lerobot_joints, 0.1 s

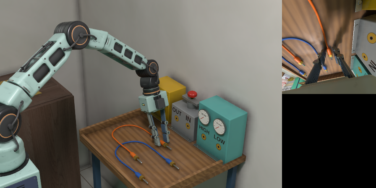R joints -21 59 -20 73 -4 53 102, 633 0 24, 0 -35 -94, 100 0 0, 30. Torso joints 400. Base. Camera -257 -1127 999, 51 72 -48, 82 -58 0
{"j1.pos": -20.5, "j2.pos": 59.3, "j3.pos": -19.7, "j4.pos": 73.0, "j5.pos": -3.9, "j6.pos": 52.7, "j7.pos": 101.9, "grip.pos": 22, "t1.pos": 399.5, "forward.pos": 0.0, "left.pos": 0.0, "turn_left.pos": 0.0}

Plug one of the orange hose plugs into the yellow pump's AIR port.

{"j1.pos": -20.5, "j2.pos": 59.5, "j3.pos": -19.7, "j4.pos": 72.9, "j5.pos": -3.8, "j6.pos": 52.6, "j7.pos": 101.9, "grip.pos": 22, "t1.pos": 399.3, "forward.pos": 0.0, "left.pos": 0.0, "turn_left.pos": 0.0}
